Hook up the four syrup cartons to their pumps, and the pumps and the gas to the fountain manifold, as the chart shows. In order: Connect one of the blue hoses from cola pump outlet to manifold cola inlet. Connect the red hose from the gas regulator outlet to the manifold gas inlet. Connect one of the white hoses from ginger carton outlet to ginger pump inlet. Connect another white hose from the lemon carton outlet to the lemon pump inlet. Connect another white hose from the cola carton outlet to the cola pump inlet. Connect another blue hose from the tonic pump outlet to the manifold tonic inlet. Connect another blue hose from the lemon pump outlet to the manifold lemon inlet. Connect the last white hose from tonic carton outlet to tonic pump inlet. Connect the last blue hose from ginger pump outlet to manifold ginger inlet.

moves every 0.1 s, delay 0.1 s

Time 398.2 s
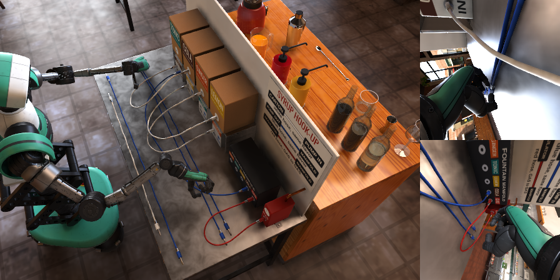C556 R498819395529568433592499539009t517530606i518564607m506544574r490540566l479539559e391808380 L401846606457568560414489451009t517471606i518437606m506457575r490460566l478461559e317814561

L499506500t499506500i498489504
Lt499511501i497481503
Lt498512502i497475503
R501500501 Lt499509501i497475502
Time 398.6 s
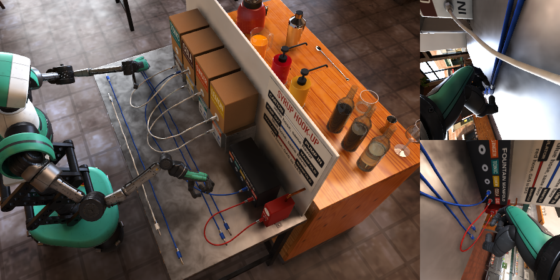C556 R498819395529568433592499539009t517530606i518564607m506544574r490540566l479539559e391808380 L401845606457568560414488451020t517478607i517431607m506457575r490460566l478461559e317814561

Li497479501
hold
Li499489502
hold
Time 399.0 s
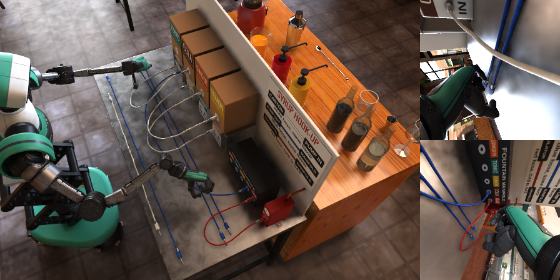C556 R498819395529568433592499539009t517530606i518564607m506544574r490540566l479539559e391808380 L401845606457568560413488451034t516484607i515415607m506457575r490460566l478461559e317814561

L500504501i499494503
L500497501i499496503
L500493502t500495499i501511501
L499492502t501489499i502520499
